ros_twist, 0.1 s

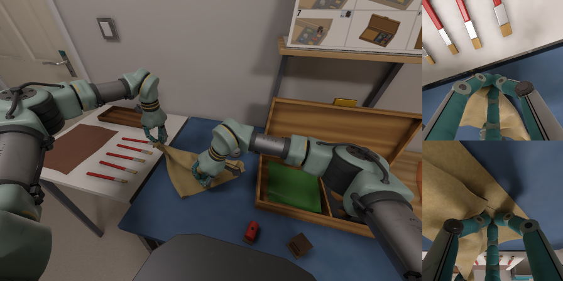R 472 158 18, 0 37 -93, -86 47 19, 7, tips 0 -12 146, 10 5 146, -10 6 146. L 566 365 78, 0 0 -100, 99 17 0, 0, tips 0 6 148, 6 -3 148, -10 -4 147. Base. Head 15 40. Camera 109 24 525, 74 20 -65, 26 -97 0

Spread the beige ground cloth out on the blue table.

right_twist: {linear: {x: 0.008, y: 0.008, z: 0.004}, angular: {x: -0.03, y: -0.20, z: 0.00}}
right_gripper: {position: 0.040}
right_thumb: {thumb_x: 0.000, thumb_y: -0.058, thumb_z: 0.005}
right_index: {index_x: 0.037, index_y: 0.030, index_z: 0.008}
right_middle: {middle_x: -0.041, middle_y: 0.022, middle_z: 0.007}
left_twist: {linear: {x: 0.000, y: 0.000, z: 0.000}, angular: {x: 0.00, y: 0.00, z: 0.00}}
left_gripper: {position: 0.017}
left_thumb: {thumb_x: 0.000, thumb_y: 0.000, thumb_z: 0.000}
left_index: {index_x: 0.000, index_y: 0.000, index_z: 0.000}
left_middle: {middle_x: 0.000, middle_y: 0.000, middle_z: 0.000}
cmd_vel: {linear: {x: 0.000, y: 0.000}, angular: {z: 0.00}}
head: {pan: 0.00, tilt: 0.00}
